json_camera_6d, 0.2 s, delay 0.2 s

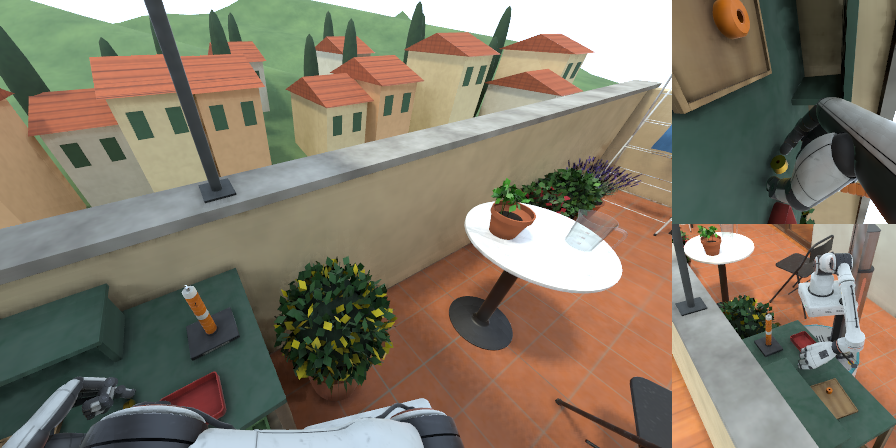R -493 430 586, 56 33 76, -58 -50 64, 24, tips 21 35 176, 21 99 178, 9 62 103, -14 58 89, -30 54 82. Base. Camera 1485, 0 -78 -62
{"arm": {"position": [-0.493, 0.430, 0.586], "rotation": [-0.592, 0.801, 0.087, -0.583, -0.500, 0.640], "gripper": 0.024, "thumb": [0.021, 0.035, 0.176], "index": [0.021, 0.099, 0.178], "middle": [0.009, 0.062, 0.103], "ring": [-0.014, 0.058, 0.089], "little": [-0.030, 0.054, 0.082]}, "base": [0.000, 0.000, 0.000]}

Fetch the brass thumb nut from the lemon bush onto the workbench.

{"arm": {"position": [-0.491, 0.429, 0.585], "rotation": [-0.732, 0.666, -0.142, -0.580, -0.502, 0.641], "gripper": 0.024, "thumb": [0.021, 0.035, 0.176], "index": [0.022, 0.098, 0.178], "middle": [0.009, 0.062, 0.105], "ring": [-0.014, 0.058, 0.094], "little": [-0.030, 0.055, 0.084]}, "base": [0.000, 0.000, 0.000]}
